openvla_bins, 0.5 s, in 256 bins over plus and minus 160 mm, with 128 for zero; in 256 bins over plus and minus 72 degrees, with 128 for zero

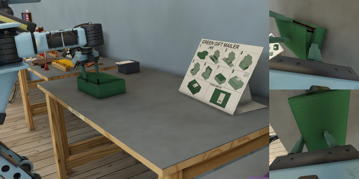R -236 -82 1673, 14 93 34, 81 -31 50, 65. L -294 -94 1790, 40 87 -28, -41 44 80, 0. Base. Camera 473, -6 -96 -28

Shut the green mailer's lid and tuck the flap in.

126 139 129 121 125 138 136 113 104 141 128 128 128 0 128 128 128
